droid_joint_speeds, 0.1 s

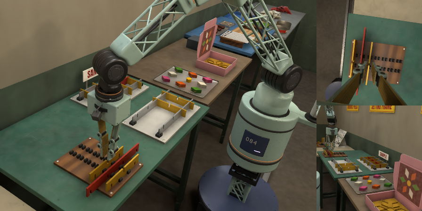R joints 28 44 87 -1 50 -27, 793 -408 905, -2 0 -100, 0 -100 0, 18. Torso joints 58. Base. Camera 1462 109 1635, -76 -39 -52, -51 85 12

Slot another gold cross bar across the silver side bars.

[0.00, 0.00, 0.00, 0.00, 0.00, 0.00, 0.90, 0.000, 0.000, 0.000, 0.00]
